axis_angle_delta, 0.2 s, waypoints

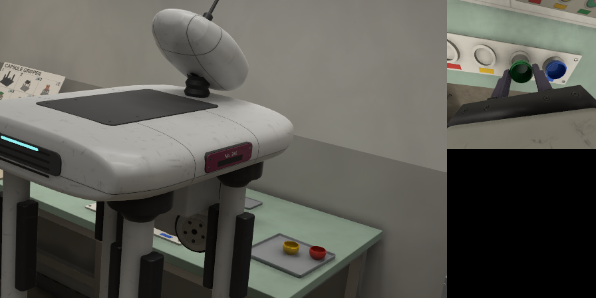R 540 398 928, -1 0 -100, 39 -92 0, 45. Base. Camera -848 -763 1610, 80 54 -26, 58 -81 10

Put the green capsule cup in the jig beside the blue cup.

position: 0.0 0.3 -1.0; rotation: 0.96 -0.29 -0.02 0.3; gripper: 4.3
base: 0.0 0.0 0.0
